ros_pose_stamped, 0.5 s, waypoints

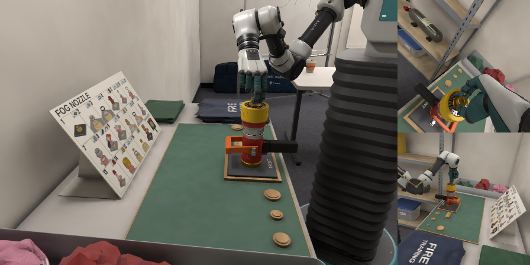R 533 -268 250, 0 0 -100, 76 65 0, 16, tips 15 31 124, 24 62 124, 6 63 125, -10 40 63, -21 39 57. Base. Camera 1241 59 490, -72 -55 -42, -60 80 -2
pose: {position: {x: 0.5331, y: -0.2679, z: 0.2501}, orientation: {x: -0.416, y: -0.909, z: 0.001, w: 0.002}}
gripper: {position: 0.0161}
thumb: {thumb_x: 0.0151, thumb_y: 0.0315, thumb_z: 0.1235}
index: {index_x: 0.0237, index_y: 0.0622, index_z: 0.1244}
middle: {middle_x: 0.0058, middle_y: 0.0630, middle_z: 0.1250}
ring: {ring_x: -0.0099, ring_y: 0.0403, ring_z: 0.0632}
little: {little_x: -0.0210, little_y: 0.0393, little_z: 0.0571}
base: {forward: 0.0000, left: 0.0000, turn_left: 0.000}

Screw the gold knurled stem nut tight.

pose: {position: {x: 0.5351, y: -0.2674, z: 0.2506}, orientation: {x: -0.816, y: -0.578, z: 0.002, w: 0.001}}
gripper: {position: 0.0013}
thumb: {thumb_x: 0.0181, thumb_y: 0.0543, thumb_z: 0.1147}
index: {index_x: 0.0218, index_y: 0.0517, index_z: 0.1214}
middle: {middle_x: 0.0058, middle_y: 0.0490, middle_z: 0.1190}
ring: {ring_x: -0.0098, ring_y: 0.0412, ring_z: 0.0579}
little: {little_x: -0.0206, little_y: 0.0394, little_z: 0.0530}
base: {forward: 0.0001, left: 0.0000, turn_left: 0.000}
